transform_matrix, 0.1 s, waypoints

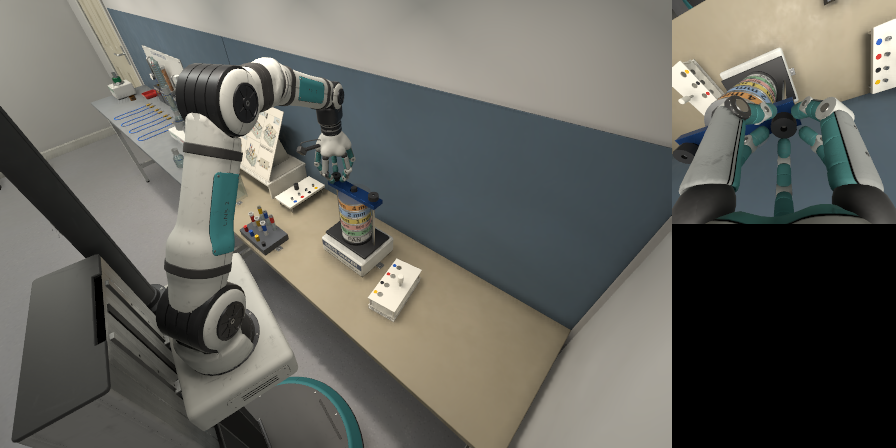R 538 340 1108, 0 0 -100, 88 47 0, 40, tips 0 -28 146, 26 -8 146, 16 23 147, -17 23 147, -26 -8 146. Base. Camera 139 -397 1696, 33 64 -69, 85 -53 -9
matrix: -0.469 0.883 0.001 0.538 0.883 0.469 -0.005 0.340 -0.005 -0.002 -1.000 1.108; gripper: 0.040; thumb: 0.000 -0.028 0.146; index: 0.026 -0.008 0.146; middle: 0.016 0.023 0.147; ring: -0.017 0.023 0.147; little: -0.026 -0.008 0.146
base: 0.000 0.000 0.000

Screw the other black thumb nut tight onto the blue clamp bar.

matrix: -0.973 0.230 0.002 0.537 0.230 0.973 -0.004 0.340 -0.003 -0.004 -1.000 1.108; thumb: 0.000 -0.027 0.146; index: 0.027 -0.008 0.146; middle: 0.017 0.023 0.146; ring: -0.017 0.023 0.146; little: -0.027 -0.009 0.146
